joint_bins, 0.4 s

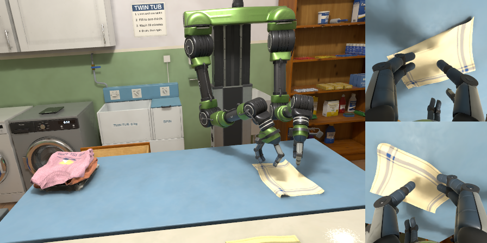R joints -24 9 108 8 -77 169, 520 -8 939, 0 0 -100, -80 -59 0, 43, tips 0 -31 145, 12 29 146, -12 30 146. L joints -10 3 114 11 -79 165, 520 122 938, 0 0 -100, 89 -45 0, 43, tips 0 31 145, 12 -30 146, -12 -30 146. Torso joints 668. Base. Camera 1482 -430 1458, -95 7 -31, 9 99 -6

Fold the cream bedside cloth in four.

127 122 116 128 149 127 88 128 128 128 128 128 128 128 128 128 129 124 115 129 145 124 88 128 128 128 128 128 128 128 128 128 128 128 128 128
